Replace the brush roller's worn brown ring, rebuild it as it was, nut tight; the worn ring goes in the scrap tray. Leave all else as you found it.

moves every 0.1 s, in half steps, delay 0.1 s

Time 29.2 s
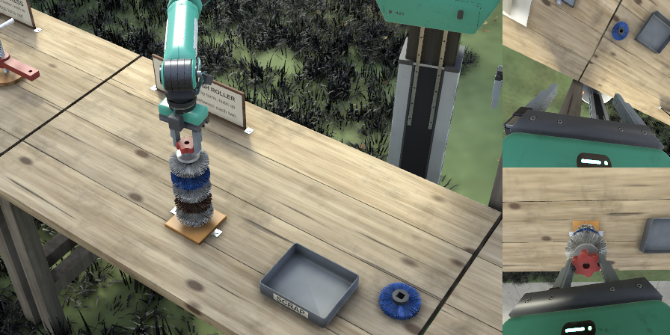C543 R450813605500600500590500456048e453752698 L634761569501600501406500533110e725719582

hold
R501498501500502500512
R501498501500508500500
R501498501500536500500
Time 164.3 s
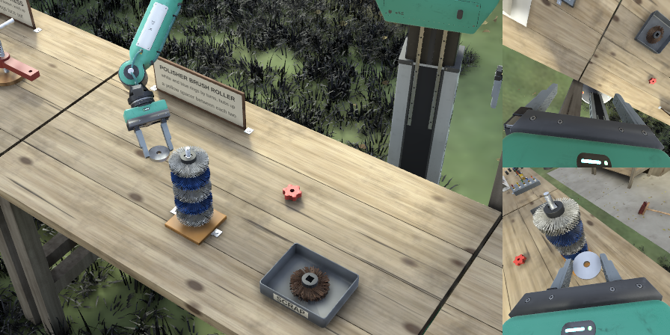C543 R428834623530562428408499461053e454746728 L633761569501600501406500533110e725719582

R544402468500476500500
R546402467499476499500
R544410465499480499500
R549426461500482500500
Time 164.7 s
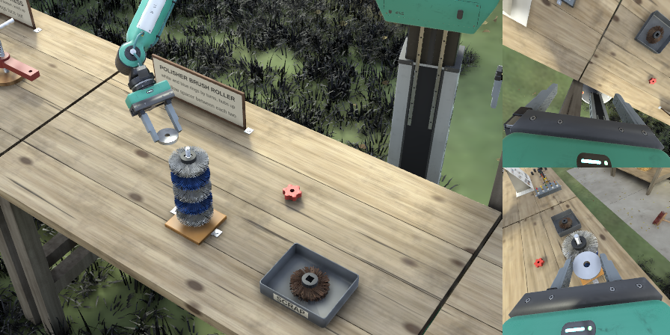C543 R438811615543562434417500445053e452739728 L634761569501600501406500533110e725719582

R553452455500486500500
R555484450e497520470
R546508459
R527522476
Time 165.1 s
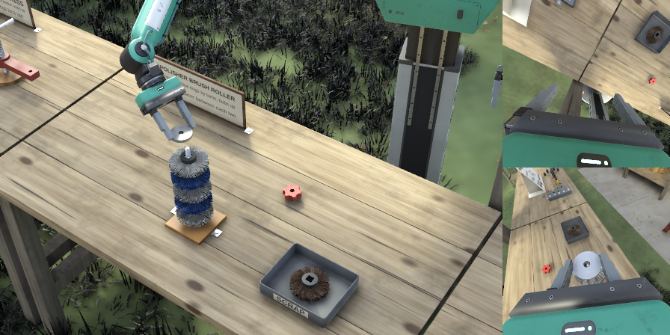C543 R448804605548562438421500438053e452740724 L634761569501600501406500533110e725719582

R512520492
R506510500
hold
hold
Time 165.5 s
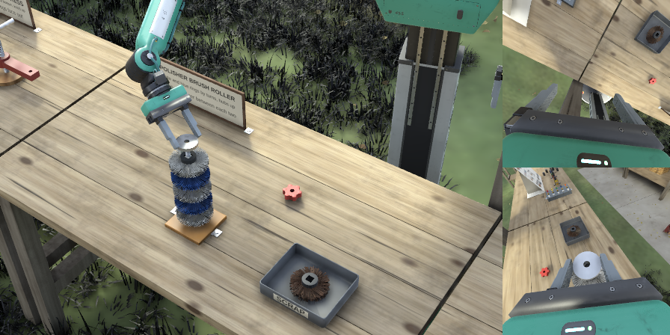C543 R450808603548562438421500439053e452743722 L633761569501600501406500533110e725719582

hold
R501500501
R500504503
R501508504
R503508503
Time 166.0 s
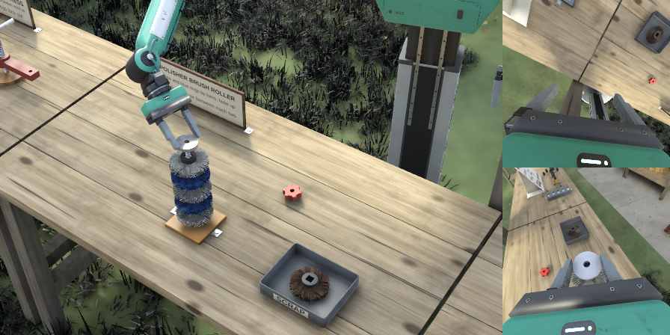C543 R450808603548562438421500439053e452743721 L634761569501600501406500533110e725719582

R501508501
R501508501
R501508501
R504508502
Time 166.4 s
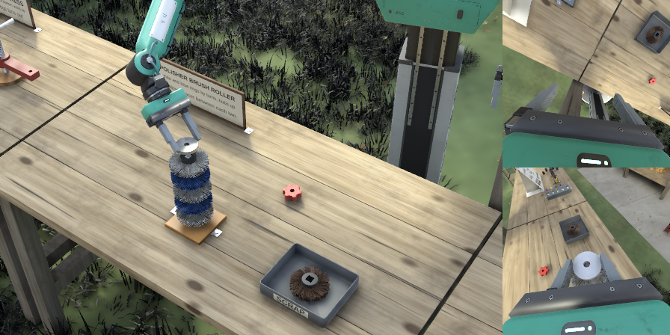C543 R450811603548562438421500439053e452744721 L634761569501600501406500533110e725719582

R504510502
R501510501
R501508501
R503508503
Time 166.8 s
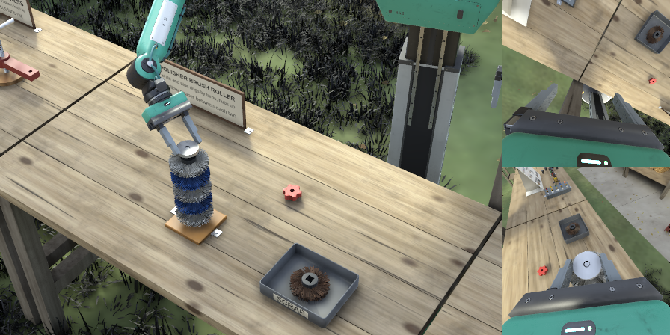C543 R450813603548562438421500439053e452746720 L634761569501600501406500533110e725719582

R503508503
R501508501
R501508501
R501508501
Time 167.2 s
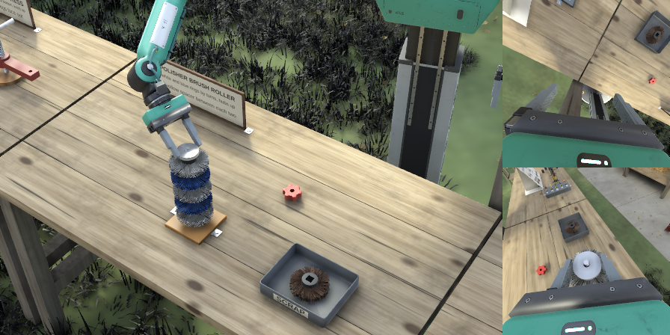C543 R450815603548562438421500439053e452747720 L634761569501600501406500533110e725719582

R503506503
hold
hold
hold
